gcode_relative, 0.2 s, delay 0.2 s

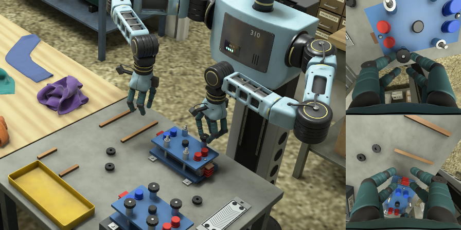R 423 -152 145, 0 0 -100, -94 -34 0, 27, tips 18 -22 131, 19 22 131, -19 22 131, -19 -21 131. L 329 65 112, 0 0 -100, -25 -97 0, 24, tips 18 20 131, 19 -20 131, -19 -13 129, -19 14 130. Base. Camera 1442 818 1125, -63 -52 -58, -68 73 9

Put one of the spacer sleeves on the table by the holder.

T1 G91 G1 X0.1 Y-0.3 Z-0.1 A0.0 B0.0 C0.0 S27.9
T2 G91 G1 X4.3 Y-6.1 Z0.8 A0.0 B0.0 C26.0 S8.0
T2 M100 (index) 0.0 -1.7 0.8
